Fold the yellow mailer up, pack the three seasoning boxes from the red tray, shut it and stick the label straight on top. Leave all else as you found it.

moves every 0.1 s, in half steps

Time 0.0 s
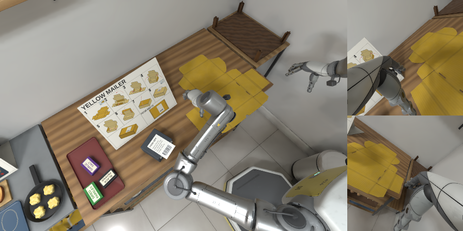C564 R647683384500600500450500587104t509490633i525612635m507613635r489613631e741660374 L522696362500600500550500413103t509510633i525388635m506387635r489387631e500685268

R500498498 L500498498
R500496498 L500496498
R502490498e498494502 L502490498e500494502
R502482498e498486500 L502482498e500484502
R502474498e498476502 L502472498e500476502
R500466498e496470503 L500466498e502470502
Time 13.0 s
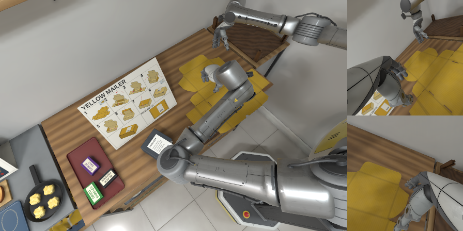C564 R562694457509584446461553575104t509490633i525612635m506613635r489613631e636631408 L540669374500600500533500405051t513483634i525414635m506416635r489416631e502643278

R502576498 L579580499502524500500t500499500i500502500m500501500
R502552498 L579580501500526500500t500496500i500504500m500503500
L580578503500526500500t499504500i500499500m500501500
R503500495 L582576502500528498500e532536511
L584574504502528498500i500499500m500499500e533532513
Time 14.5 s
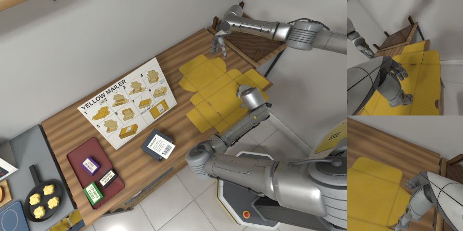C564 R562707458509584446462553576104t509490633i525612635m506613635r489613631e630632404 L587714377500600500480500402048t513481634i525417635m506417635r489416631e523665286

R505494493
R507494493
R507496493
hold
hold
hold
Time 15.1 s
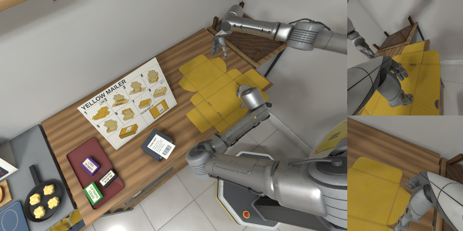C564 R562707457509584446462553576104t509490633i525612635m506613635r489613631e631633404 L587714377500600500480500402048t513481634i525417635m506417635r489416631e523665286

L500518498
L500540498
L500550498e511510492
L501546496e509508494
L501528496e506506497
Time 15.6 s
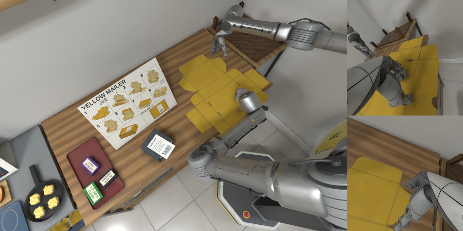C564 R562707457509584446462553576104t509490633i525612635m506613635r489613631e631633404 L587722377500600500480500402048t513481634i525417635m506417635r489416631e525667284

Le504506497
Lt500500501
hold
R502500498
R503512493 L501518496i501499501
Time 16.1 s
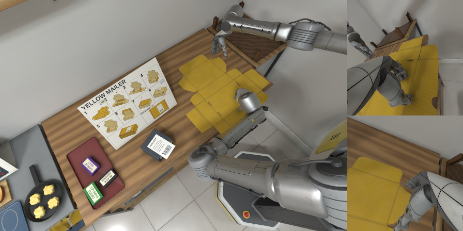C564 R563707457509584446462553576104t509490633i525612635m506613635r489613631e631633404 L587722377500600500480500402047t513481634i524417635m506417635r489416631e525667284

R503528491 L501520496
R505538491
R504534489
R506522479 Lt500500501m501499501
R510506474502500500500
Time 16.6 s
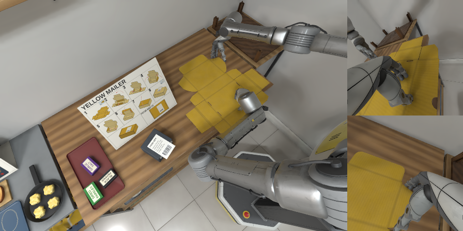C564 R563714455509584446462553576104t509490633i525612635m506612635r489613631e629635401 L587722377500600500480500402047t513481634i525418635m506417635r489416631e526667284

R514504477
Li501498500
R506502489m499495502
R505498491m499494502
R505490493m499493502 Li501497500
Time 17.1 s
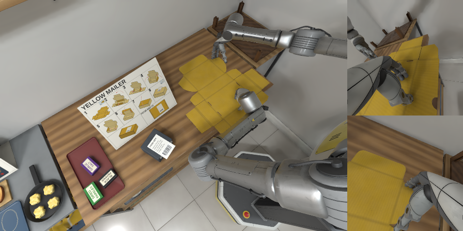C564 R564714453508585448462551577104t509490633i525612635m507618634r489613631e636640403 L587722377500600500481500402047t513481634i525418635m507417635r489416631e526667285

R505482493m499491502 Lm500498501
R507472493m499489502
R507466491m499488502
R508462488502502502500m499486502 Lt500500499i500498501
R511458484507502503500m500485502
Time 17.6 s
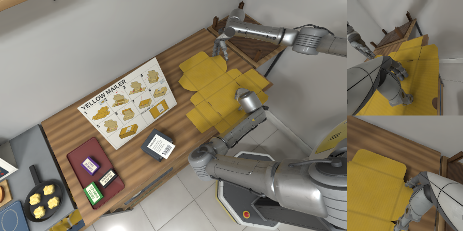C564 R564707452507586449462550578104t509490633i525612635m506619634r489613631e642641405 L587722377500600500480500402048t513482634i526417635m507418635r489416631e525667285

R514454477509502505500m500484502e555512515 Li499498501m500497501
R517450471511502504500m499483502 Lt500499500
R522448464513502506500m499482502
R524452461513502506500m499481502 Lt500498501
R518470473m500480502
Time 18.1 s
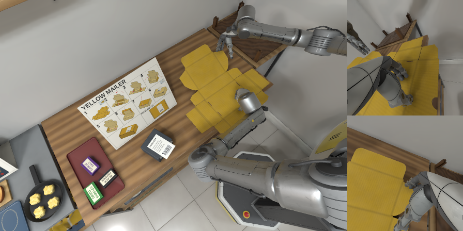C564 R568695446501592461461536585104t509490633i525612635m506606636r489613631e659646407 L587722377500600501480501402048t513482634i525417636m506417635r489416631e525667284

R507488491500500500500m500499500 Lm500497501
Rm501510499 Li499498500
R500500500m500512499
hold
R504496497m500503500 Li499498500
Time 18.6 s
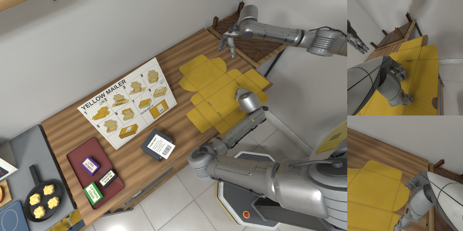C564 R569693444501592461461536585104t509490633i525612635m506612635r489613631e660646407 L587722377500600500480500402048t513482634i525417636m506417635r489416631e525667284

R509484484507502503500
R513474482509502503500
R499486518495500497500 Li500499500
R477510565480496491500
R460540574478496492500 Lt500499500
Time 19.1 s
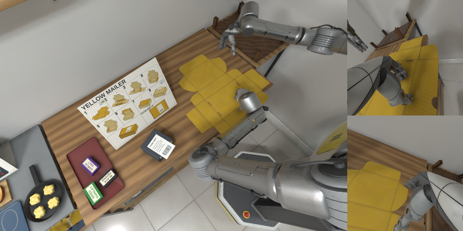C564 R568691448503591458461539583104t509490633i525612635m506613635r489613631e657643409 L587722377500600500480500402048t513481634i525416635m506417635r489416631e525667284

R461566557487498494500
R479584530495494497500 Lm500497501
R496588511500490500500 Li500499500
R504560499502492502500
hold
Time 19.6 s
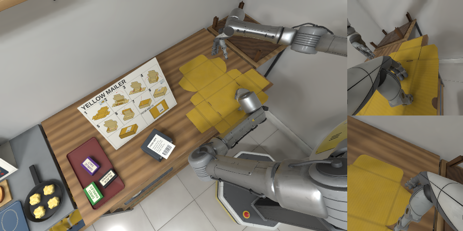C564 R563710456508587451458547577104t509490633i525612635m506613635r489613631e638639404 L587722377500600500480500402049t513482634i525416635m507417635r489416631e525667284

R502502500 Li500500501
hold
R502502500
R500510500498502498500 Li500501500
R500518500493504495500 Lt500498501
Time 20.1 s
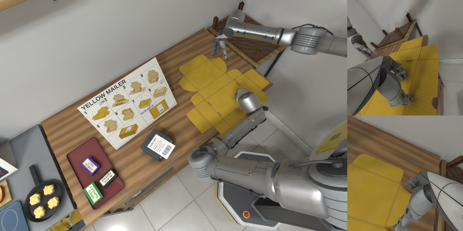C564 R563711456508587452457546578104t509490633i525612635m506613635r489613631e637639404 L587722377500600501480501402049t513482634i525417636m506417635r489416631e525667284

R498522498491506495500
R497520496493506497500
R501512496
Lt500498500
R506504487498500498500
